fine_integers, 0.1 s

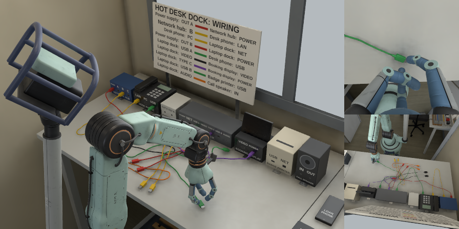R 343 -64 39, -3 -8 -100, -46 -89 9, 31, tips 0 28 102, 18 10 147, -18 11 147. Base. Camera -501 -759 1179, 59 56 -58, 65 -76 -7
34338,-6378,3855,29700,-7208,-164,3072,0,2827,10194,1783,1043,14689,-1824,1072,14696,0,0,0

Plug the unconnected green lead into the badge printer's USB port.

34456,-5993,3543,29707,-7091,-255,3054,0,2827,10190,1786,1053,14685,-1834,1072,14692,-2,6,0
